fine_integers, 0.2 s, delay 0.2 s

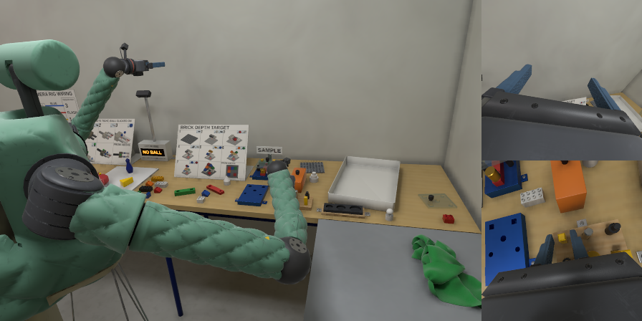R 896 107 61, 48 45 -75, 68 -73 0, 32. L 548 634 628, 93 37 -7, 37 -93 -2, 110. Base. Camera 133 -950 767, 43 82 -39, 87 -49 -9
89613,10683,6055,-25247,-9954,-9581,3200,54797,63358,62766,-20858,-3847,-19330,11000,0,0,0

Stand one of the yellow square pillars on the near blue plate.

90114,11255,4134,-25273,-9911,-9597,3200,54764,63356,62780,-20859,-3847,-19330,11000,0,0,-3
